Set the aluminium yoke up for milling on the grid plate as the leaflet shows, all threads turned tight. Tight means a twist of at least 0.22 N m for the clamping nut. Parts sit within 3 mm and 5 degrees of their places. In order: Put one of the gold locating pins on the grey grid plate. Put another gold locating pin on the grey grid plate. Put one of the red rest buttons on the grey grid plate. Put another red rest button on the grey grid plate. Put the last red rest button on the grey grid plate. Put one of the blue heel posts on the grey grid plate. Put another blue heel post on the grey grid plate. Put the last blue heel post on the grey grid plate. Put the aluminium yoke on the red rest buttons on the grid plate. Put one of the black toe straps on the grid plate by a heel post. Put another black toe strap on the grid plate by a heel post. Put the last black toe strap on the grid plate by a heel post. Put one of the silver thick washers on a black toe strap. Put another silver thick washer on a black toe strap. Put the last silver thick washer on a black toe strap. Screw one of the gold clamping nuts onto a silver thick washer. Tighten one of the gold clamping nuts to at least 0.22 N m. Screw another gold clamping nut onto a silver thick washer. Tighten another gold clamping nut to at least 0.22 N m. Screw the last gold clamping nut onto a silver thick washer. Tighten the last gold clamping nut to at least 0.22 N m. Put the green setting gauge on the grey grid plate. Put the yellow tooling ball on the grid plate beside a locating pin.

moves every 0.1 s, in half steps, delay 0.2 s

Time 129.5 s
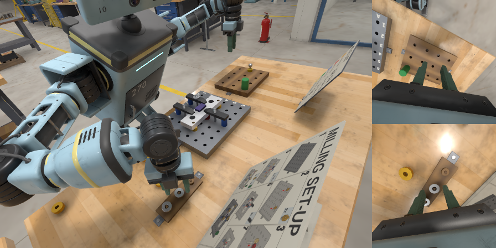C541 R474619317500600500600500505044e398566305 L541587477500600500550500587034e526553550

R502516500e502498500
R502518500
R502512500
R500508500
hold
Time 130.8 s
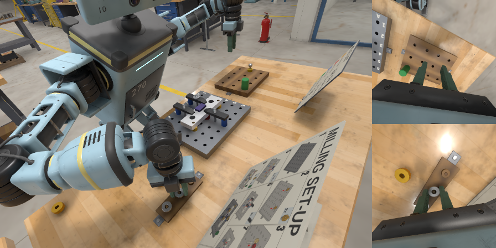C541 R474623317500600500600500505027e398567305 L541587477500600500550500587034e526553550

R500446502
R502424504
R509414519
R516416535
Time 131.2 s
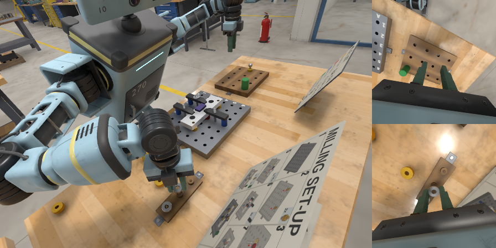C541 R474614318500600500600500505027e398565305 L541587477500600500550500587034e526553550

R527436556e544468502
R536458574
R541478584
R543492589
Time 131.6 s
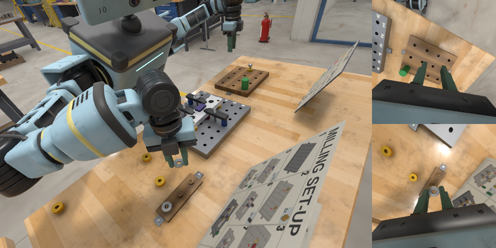C541 R479598327500600500600500505027e405558306 L541587477500600500550500587034e527553550

R543500591
R543502591e575488522
R545500591e579486528
R545500591e580488534
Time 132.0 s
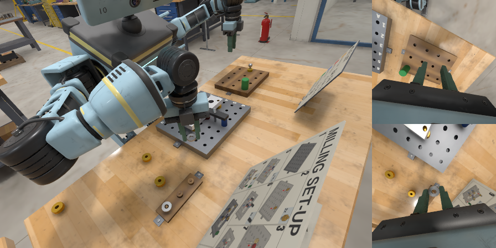C541 R489596347500600500600500505027e421556309 L541587477500600500550500587034e527553550

R543502591e578490538
R543500589e578490544
R543504587e577494550
R543510585e571496552
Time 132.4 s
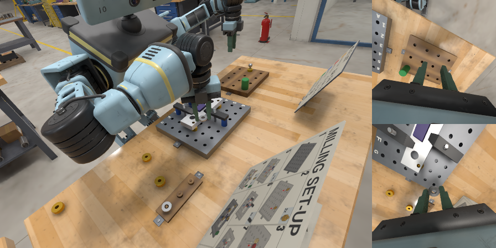C541 R499596367500600500600500505027e439553317 L541587477500600500550500587034e527553550

R536520574
R527528558
R516530531
R505524510
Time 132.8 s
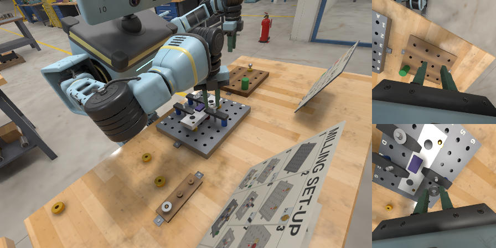C541 R507599384500600499600500505027e454552328 L541587477500600500550500587034e527553550

R502514502
hold
hold
hold
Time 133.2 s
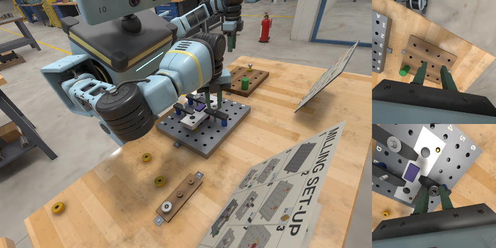C541 R509603387500600500600500505027e458555330 L541587477500600500550500587034e527553550

R500504500
R500510500
R500514500
R500516500
R500518500
